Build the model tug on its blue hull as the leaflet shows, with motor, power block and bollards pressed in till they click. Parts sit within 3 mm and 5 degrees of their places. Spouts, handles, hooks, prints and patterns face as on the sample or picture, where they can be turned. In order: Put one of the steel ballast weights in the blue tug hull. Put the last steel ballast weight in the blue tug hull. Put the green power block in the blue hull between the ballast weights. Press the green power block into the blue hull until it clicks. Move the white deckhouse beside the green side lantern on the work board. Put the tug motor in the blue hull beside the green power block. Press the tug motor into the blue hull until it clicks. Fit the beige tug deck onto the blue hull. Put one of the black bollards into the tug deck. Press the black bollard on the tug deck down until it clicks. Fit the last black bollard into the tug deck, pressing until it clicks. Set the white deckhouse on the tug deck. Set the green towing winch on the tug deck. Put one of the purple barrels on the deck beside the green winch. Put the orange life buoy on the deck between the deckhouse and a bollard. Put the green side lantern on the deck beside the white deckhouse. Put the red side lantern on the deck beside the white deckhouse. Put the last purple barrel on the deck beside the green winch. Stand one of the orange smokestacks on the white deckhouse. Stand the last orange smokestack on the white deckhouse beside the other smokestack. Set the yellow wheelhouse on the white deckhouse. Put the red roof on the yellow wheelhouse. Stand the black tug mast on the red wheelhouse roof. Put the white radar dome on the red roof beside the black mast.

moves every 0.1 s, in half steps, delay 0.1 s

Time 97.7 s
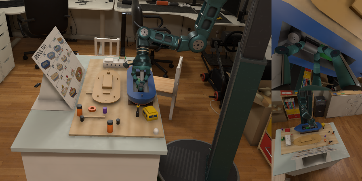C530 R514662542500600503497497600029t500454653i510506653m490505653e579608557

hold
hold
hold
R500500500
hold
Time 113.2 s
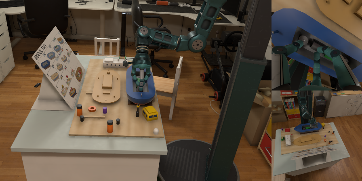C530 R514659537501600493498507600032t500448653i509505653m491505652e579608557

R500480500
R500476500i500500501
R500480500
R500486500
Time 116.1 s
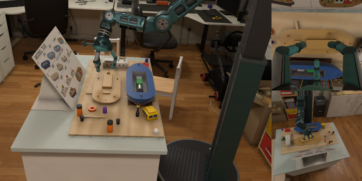C530 R465650559502600497546501589072t500456653i539522653m462522653e537589566

R500554500e500546500
R500546500e500546500
R500534500e502546500
hold
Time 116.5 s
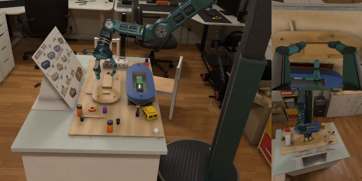C530 R465660559503600497546501589072t500456653i539522653m462522653e537598566

hold
hold
hold
R500502500
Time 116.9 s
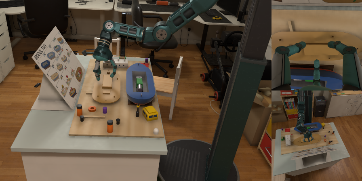C530 R465661559502600497546501589072t500456653i539522653m462522653e537601566

Rt500510500i492495500m490506500
Rt500517500i485491500m483510500
hold
hold
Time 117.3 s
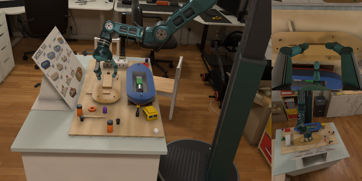C530 R465661559503600497546501589065t500468653i529517653m450529653e537601566

hold
hold
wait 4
R500506500
R500512500
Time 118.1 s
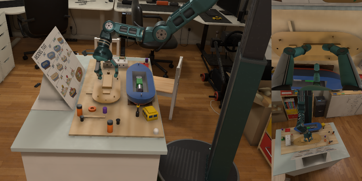C530 R465661559502600497546501589062t500473653i524514653m445532653e537601566

R500524500500502500500
R500532500
R500536500
R500532500
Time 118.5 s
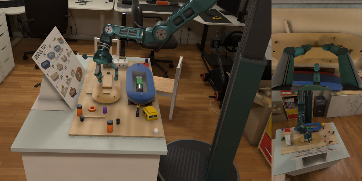C530 R465667559503600497547501588062t500473653i524514653m445532653e537601566

R500524500
R500514500
hold
hold
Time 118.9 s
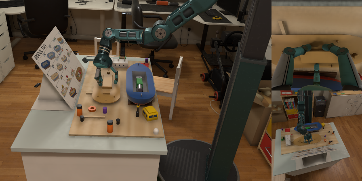C530 R465671559503600497547501588062t500473653i523514653m445532653e536600566

Ri500500499m508495500
Ri501500499m517490500
Rm516490500
Rm515492499
Ri500500501m516491498
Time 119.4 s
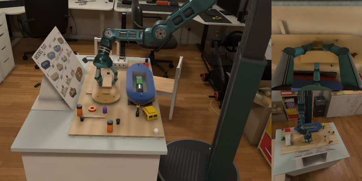C530 R465671559503600497547501588054t500473653i524514652m456526653e536600566

Rt500500499m516491497
Ri498499501
hold
Rt500502499i497498501
R500502500500500500500t500503499i496498500
hold
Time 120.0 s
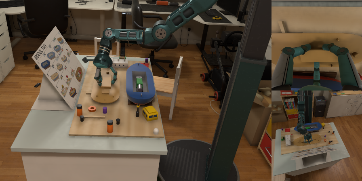C530 R465671559502600498547501588054t500472652i524514653m458524653e536600566

hold
R500490500
R502476500
R504452498
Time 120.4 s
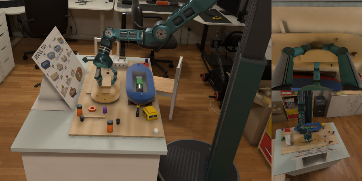C530 R465670559502600498547501588053t500472652i524514654m458524653e536601566

R510436497
R525422494
R543424490502500500500
R564438486
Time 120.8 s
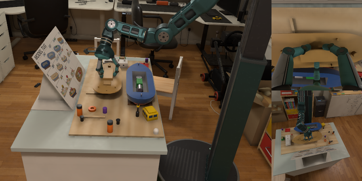C530 R469657558502600497547501588053t500472652i524514654m458524653e540604565

R576456483502502498500
R590472480
R600482477502502498500
R607488476
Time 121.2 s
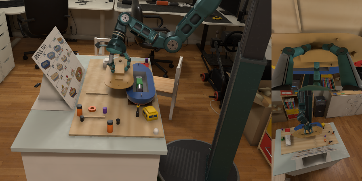C530 R485648555502600499548500588053t500472652i524514654m458524653e552613563

R602492477
R588498480502500500500
R568502484
R543506490
